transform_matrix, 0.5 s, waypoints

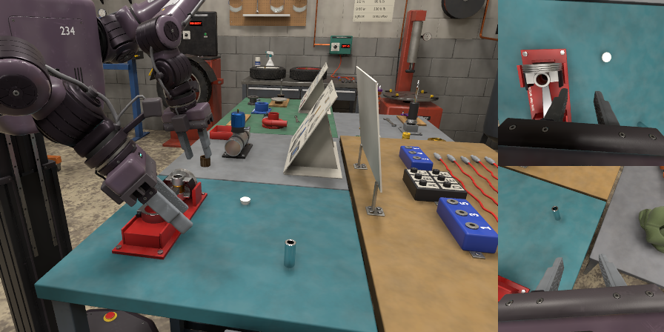R 536 -127 179, 52 37 -77, 66 -74 9, 56. L 359 178 160, 14 21 -97, 98 14 17, 41. Base. Camera 838 -504 438, -42 84 -35, 89 45 1
right matrix: 0.536 0.662 0.524 0.536 0.554 -0.744 0.374 -0.127 0.637 0.089 -0.766 0.179; gripper: 0.056
left matrix: -0.174 0.975 0.137 0.359 0.967 0.143 0.209 0.178 0.184 0.169 -0.968 0.160; gripper: 0.041
base: 0.000 0.000 0.000

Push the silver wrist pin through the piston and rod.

right matrix: 0.568 0.623 0.538 0.588 0.490 -0.781 0.387 -0.031 0.661 0.044 -0.749 0.152; gripper: 0.048
left matrix: -0.055 0.933 0.355 0.396 0.997 0.033 0.066 0.281 0.050 0.358 -0.932 0.198
